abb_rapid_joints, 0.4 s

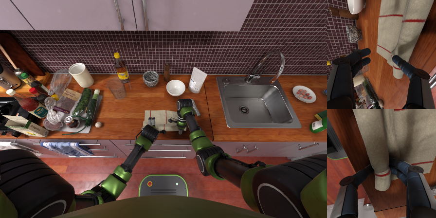R joints -13 13 67 12 -113 20, 474 -116 902, 9 -1 -100, 99 -10 9, 26, tips 0 -21 145, 12 20 147, -12 24 147. L joints -31 -12 99 -8 -76 34, 481 72 966, 81 3 -59, -59 -2 -81, 49, tips 0 34 145, 12 -32 147, -12 -32 146. Torso joints 840. Base. Head 0 60. Camera 100 0 1828, 50 0 -87, 0 -100 0
T_ROB_R: MoveAbsJ [-12.7,13.4,66.9,11.5,-113.4,20.0], vmax, fine, tool0;
T_ROB_R: g_MoveTo 26.1;
T_ROB_R: Set_thumb [0.0,-20.9,145.3];
T_ROB_R: Set_index [11.5,20.4,146.9];
T_ROB_R: Set_middle [-11.5,24.2,147.1];
T_ROB_L: MoveAbsJ [-30.6,-11.5,99.2,-7.7,-76.1,33.9], vmax, fine, tool0;
T_ROB_L: g_MoveTo 48.8;
T_ROB_L: Set_thumb [0.0,33.6,145.2];
T_ROB_L: Set_index [11.5,-32.3,146.7];
T_ROB_L: Set_middle [-11.5,-32.4,146.3];
Set_torso [839.7];
Set_base [0.0,0.0,0.0];
Set_head [0.0,60.1];

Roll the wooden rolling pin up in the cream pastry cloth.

T_ROB_R: g_MoveTo 11.6;
T_ROB_R: Set_thumb [0.0,-14.5,143.7];
T_ROB_R: Set_index [11.5,16.0,145.7];
T_ROB_R: Set_middle [-11.5,16.4,145.9];
T_ROB_L: MoveAbsJ [-33.9,-14.7,96.0,-16.6,-60.1,40.1], vmax, fine, tool0;
T_ROB_L: g_MoveTo 49.0;
T_ROB_L: Set_thumb [0.0,33.7,145.9];
T_ROB_L: Set_index [11.5,-32.8,146.9];
T_ROB_L: Set_middle [-11.5,-32.4,147.0];
